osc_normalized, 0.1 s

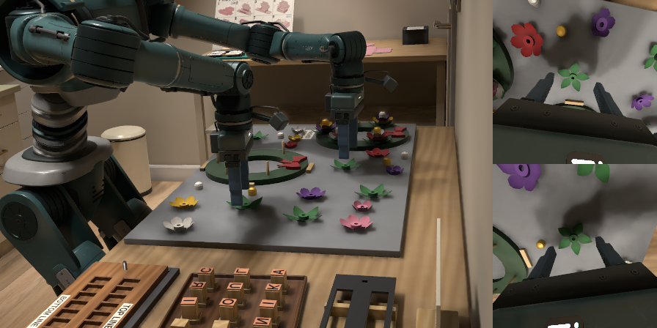R 380 -166 45, 0 0 -100, 11 -99 0, 76. L 553 73 60, -1 0 -100, -10 -99 0, 76. Base. Camera 702 -1291 453, -25 92 -29, 97 24 -7

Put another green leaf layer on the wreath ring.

[0.000, 0.001, -0.024, -0.006, 0.005, 0.007, -0.33, 0.000, 0.000, 0.000, 0.000, 0.000, 0.000, -0.38, 0.000, 0.000, 0.000]
